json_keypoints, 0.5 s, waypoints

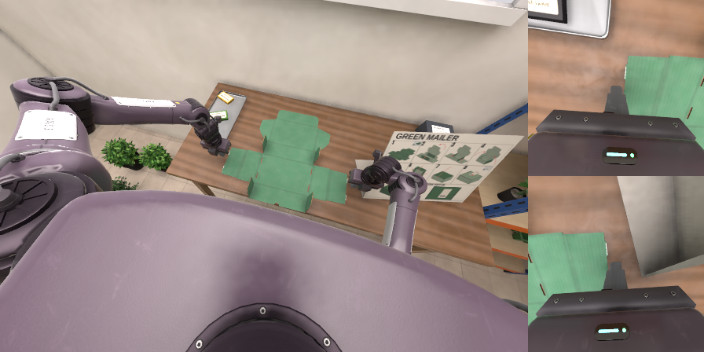R 486 -274 857, 14 1 -99, 2 -100 -1, 0. L 472 325 857, 14 0 -99, 2 -100 0, 0. Base. Camera 114 17 1558, 40 12 -91, 28 -96 0
{"right": {"points": [468.7, -274.5, 975.6, 485.5, -263.5, 856.8, 485.9, -283.5, 856.7]}, "left": {"points": [455.3, 324.7, 976.0, 471.9, 314.8, 857.1, 471.5, 334.7, 857.1]}, "base": [0.0, 0.0, 0.000]}

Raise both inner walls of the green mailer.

{"right": {"points": [467.1, -273.1, 976.4, 484.1, -262.3, 857.7, 484.6, -282.3, 857.7]}, "left": {"points": [455.1, 324.5, 977.3, 471.8, 314.5, 858.5, 471.4, 334.8, 858.5]}}
